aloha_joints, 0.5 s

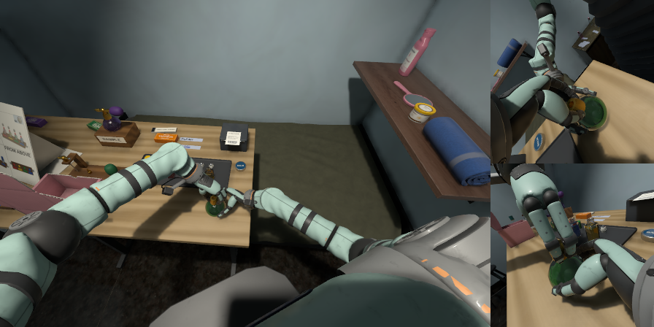R joints 6 25 -26 91 87 -34 19, 417 -81 27, -4 87 -48, 100 3 -2, 62, tips 14 2 105, 18 76 105, 4 77 106. L joints 67 12 -72 58 126 -78 -57, 418 -76 72, 0 0 -100, 58 82 0, 19, tips 13 -24 104, 20 -56 105, 5 -56 105. Torso joints 327. Base. Head -24 48. Camera 89 -33 652, 57 -27 -77, -41 -91 2
[1.166, 0.212, -1.259, 1.013, 2.196, -1.355, -1.001, 0.24, 0.013, -0.024, 0.104, 0.020, -0.056, 0.105, 0.005, -0.056, 0.105, 0.098, 0.434, -0.455, 1.582, 1.518, -0.592, 0.338, 0.77, 0.014, 0.002, 0.105, 0.018, 0.076, 0.105, 0.004, 0.077, 0.106, 0.327, 0.000, 0.000, 0.000, -0.420, 0.837]

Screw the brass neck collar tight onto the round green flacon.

[1.193, 0.136, -1.241, 0.876, 2.279, -1.521, -1.134, 0.06, 0.013, -0.039, 0.099, 0.018, -0.047, 0.103, 0.005, -0.047, 0.102, 0.098, 0.435, -0.456, 1.579, 1.521, -0.594, 0.338, 0.58, 0.015, 0.030, 0.102, 0.017, 0.057, 0.104, 0.004, 0.068, 0.105, 0.327, 0.000, 0.000, 0.000, -0.418, 0.836]
